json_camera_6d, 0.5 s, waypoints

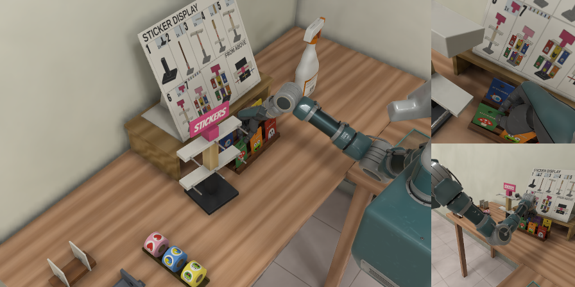R 92 -17 1544, -16 83 54, -76 -45 47, 0, tips 15 39 124, 17 55 125, 6 44 72, -10 41 64, -22 40 58. Base. Camera 1209, -1 -70 -72
{"arm": {"position": [0.092, -0.017, 1.544], "rotation": [-0.634, 0.334, -0.697, -0.756, -0.455, 0.470], "gripper": 0.000, "thumb": [0.015, 0.039, 0.124], "index": [0.017, 0.055, 0.125], "middle": [0.006, 0.044, 0.072], "ring": [-0.010, 0.041, 0.064], "little": [-0.022, 0.040, 0.058]}, "base": [0.000, 0.000, 0.000]}

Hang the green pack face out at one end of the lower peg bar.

{"arm": {"position": [0.134, -0.030, 1.476], "rotation": [-0.619, 0.336, -0.710, -0.761, -0.481, 0.436], "gripper": 0.000, "thumb": [0.016, 0.046, 0.123], "index": [0.017, 0.049, 0.124], "middle": [0.006, 0.044, 0.069], "ring": [-0.010, 0.041, 0.061], "little": [-0.021, 0.040, 0.055]}, "base": [0.000, 0.000, 0.000]}
